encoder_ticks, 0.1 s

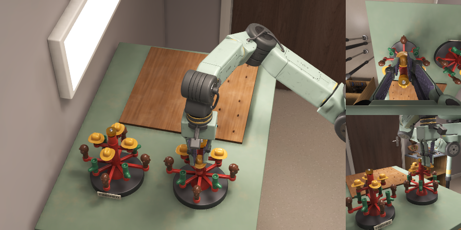R joints 13 113 -71 93 -64 107 -14, 598 295 196, -2 0 -100, 98 19 -2, 18. Torso joints 618. Base. Camera 300 1208 1320, 26 -65 -71, -93 -36 -2
2199,3329,1241,3104,1316,3262,1892,18,618,0,0,2048

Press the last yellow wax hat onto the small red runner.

2202,3321,1235,3112,1313,3255,1896,0,618,0,0,2048
